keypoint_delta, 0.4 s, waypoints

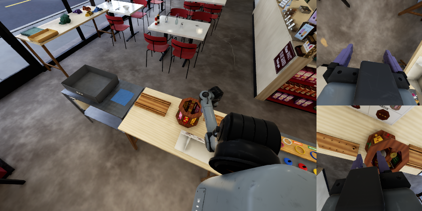R 373 788 507, 0 100 1, -100 0 -7, 44. L -176 730 -178, -17 98 7, 41 0 91, 94. Base. Head -66 55. Camera 1067, 0 82 58, 100 0 0

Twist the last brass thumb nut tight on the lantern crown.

R545491481501500499501501499 L500500500 B500500500
